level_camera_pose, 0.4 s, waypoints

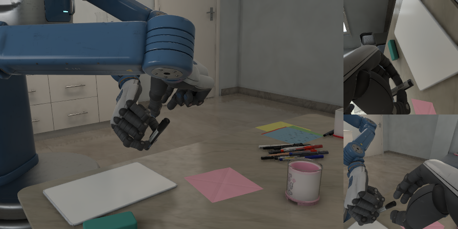R -25 182 767, -31 79 53, 58 -29 76, 26, tips 21 43 177, 34 90 178, 9 90 178, -14 57 94, -30 55 85. L -56 319 874, 68 65 -33, 53 -14 83, 1, tips 24 -50 154, 26 -81 156, 9 -64 89, -15 -60 80, -31 -59 73. Camera 898, -1 26 97, 100 2 0
R494545442469579553558471576026t500500500i500500500m500500500r500500500l500500500 L486580469568565467553486583001t500500500i500500500m500500500r500500500l500500500

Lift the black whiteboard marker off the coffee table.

R493550445466577554554469578027i500500501 L483577464570560460561479576000t501487495i502513493l501500500
